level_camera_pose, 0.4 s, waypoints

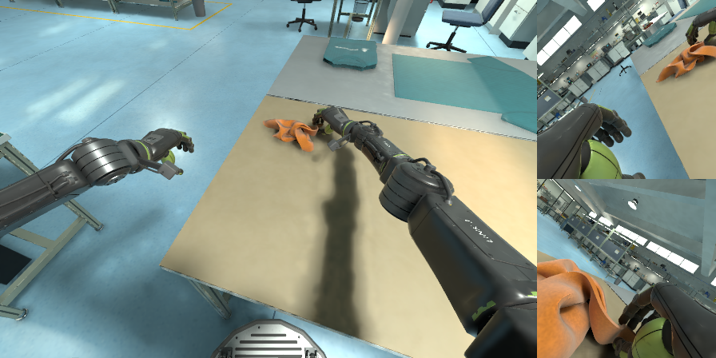R 183 513 681, -29 78 55, -36 -62 70, 16, tips 16 33 124, 21 64 125, 4 65 125, -13 60 122, -28 62 109. L -222 422 419, 8 94 33, -24 33 -91, 50, tips 15 -15 125, 21 -79 125, 4 -80 126, -13 -80 121, -27 -82 109. Base. Head 0 50. Camera 1340, 0 77 64, 100 0 0
R546628420471578555464438570016t500500500i500500500m500500500r500500500l500500500 L444605355508594533476533409050t500500500i500500500m500500500r500500500l500500500 B500500500 E500500

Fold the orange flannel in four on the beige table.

R545628421477584548465446577026t500494501i500504501m500502501r500508500l501508500
